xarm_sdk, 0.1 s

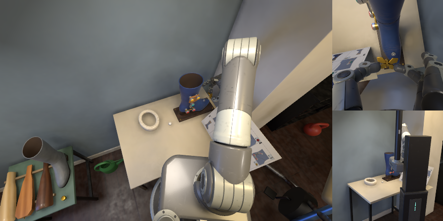R 654 -96 181, -11 32 -94, 97 22 -4, 30, tips 0 -29 158, 30 97 176, 0 25 160, -30 96 176. Base. Head 5 59. Camera 8 162 1005, 51 5 -86, 9 -100 0
arm.set_servo_cartesian([653.9, -96.1, 180.7, -177.6, -19.5, 102.1])
arm.set_gripper_position(170)
arm.move_thumb(0.0, -29.0, 158.2)
arm.move_index(30.3, 97.2, 175.7)
arm.move_middle(0.0, 24.8, 160.0)
arm.move_ring(-30.3, 95.6, 175.8)
base.move(0.0, 0.0, 0.0)
head.move(5.0, 58.9)

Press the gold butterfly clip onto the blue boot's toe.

arm.set_servo_cartesian([673.8, -93.3, 152.5, -179.1, -21.5, 109.6])
arm.set_gripper_position(87)
arm.move_thumb(0.0, -21.6, 155.2)
arm.move_index(30.3, 97.5, 175.7)
arm.move_middle(0.0, 12.8, 154.9)
arm.move_ring(-30.3, 96.2, 175.4)
